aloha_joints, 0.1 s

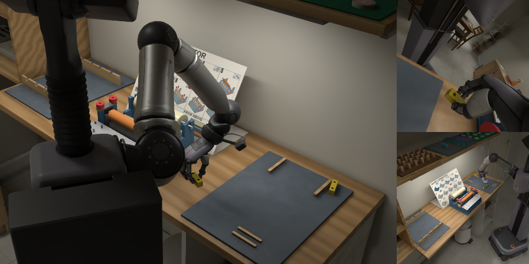R joints 130 8 -48 116 -127 73 -6, 285 -317 948, 0 -1 -100, -12 99 -1, 11, tips 13 27 104, 21 50 105, 5 51 105, -8 36 47. Torso joints 816. Base. Camera -731 27 1779, 80 -27 -54, -31 -95 2
[2.262, 0.140, -0.845, 2.026, -2.221, 1.281, -0.101, 0.14, 0.013, 0.027, 0.104, 0.021, 0.050, 0.105, 0.005, 0.051, 0.105, -0.008, 0.036, 0.047, 0.816, 0.000, 0.000, 0.000]

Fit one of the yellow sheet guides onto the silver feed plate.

[2.345, -0.013, -0.723, 2.106, -2.006, 1.257, 0.165, 0.00, 0.015, 0.042, 0.100, 0.019, 0.042, 0.103, 0.004, 0.044, 0.102, -0.008, 0.035, 0.047, 0.815, 0.000, 0.000, 0.000]
